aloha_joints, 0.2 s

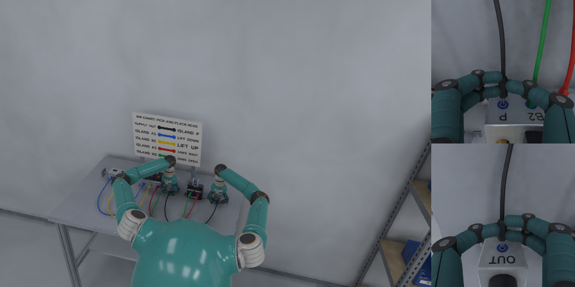R joints 97 28 -70 63 85 -89 -37, 570 -25 41, -1 1 -100, -4 100 1, 5, tips 0 -13 130, 12 9 131, -12 9 131. L joints 84 58 -62 79 84 -90 -54, 569 265 41, 0 1 -100, 4 100 1, 5, tips 0 12 129, 12 -9 132, -12 -10 132. Torso joints 452. Base. Camera -762 -201 1258, 84 14 -52, 21 -98 8
[1.467, 1.016, -1.081, 1.380, 1.473, -1.573, -0.945, 0.04, 0.000, 0.012, 0.129, 0.012, -0.009, 0.132, -0.012, -0.010, 0.132, 1.702, 0.489, -1.223, 1.098, 1.485, -1.560, -0.652, 0.04, 0.000, -0.013, 0.130, 0.012, 0.009, 0.131, -0.012, 0.009, 0.131, 0.452, 0.000, 0.000, 0.000]

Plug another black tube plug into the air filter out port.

[1.473, 1.003, -1.082, 1.355, 1.470, -1.573, -0.957, 0.00, 0.000, -0.006, 0.116, 0.012, 0.008, 0.120, -0.012, 0.007, 0.120, 1.705, 0.477, -1.223, 1.066, 1.483, -1.558, -0.673, 0.00, 0.000, 0.004, 0.117, 0.012, -0.007, 0.119, -0.012, -0.005, 0.123, 0.452, 0.000, 0.000, 0.000]
